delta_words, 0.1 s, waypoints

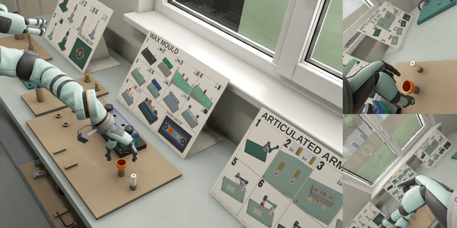R -304 326 781, -8 17 98, 92 40 1, 81, tips 13 -10 103, 18 89 104, 3 90 105. L -78 747 788, 0 100 0, -100 0 -3, 40, tips 13 -3 104, 13 -75 105, 5 -36 62. Camera 827, 5 59 81, 100 -9 0

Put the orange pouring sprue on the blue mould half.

R right 0 tipaway 0 L left 1 down 13 close 8t500495500i500506500m500500500
